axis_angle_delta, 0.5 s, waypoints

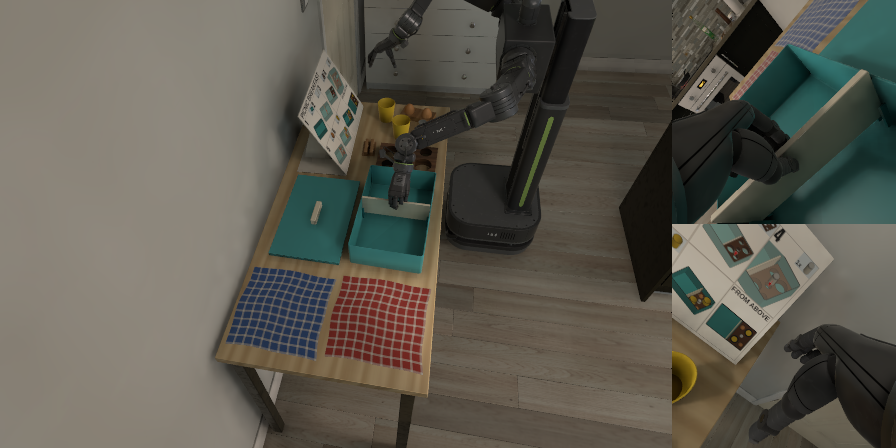R 566 58 188, 0 0 -100, 100 0 0, 81, tips 13 -10 103, 18 89 104, 3 90 105, -11 90 102, -24 88 86. L 436 702 89, -2 3 -100, -12 -99 -3, 2, tips 12 -30 104, 18 -45 105, 5 -44 105, -9 -36 47, -18 -35 43. Base. Camera 341 1705 1229, 18 -61 -77, -98 -20 -7

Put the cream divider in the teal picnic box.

right position: 0.0 0.0 0.0; rotation: 0.80 -0.60 0.02 0.1
left position: 0.0 0.0 -2.8; rotation: 0.38 0.15 0.91 0.7; gripper: 0.0; thumb: 0.2 -3.5 -2.0; index: -0.1 1.7 -0.9; middle: -0.2 2.2 -1.7; ring: 0.0 0.1 0.1; little: 0.1 0.1 0.1
base: 0.0 0.0 0.0
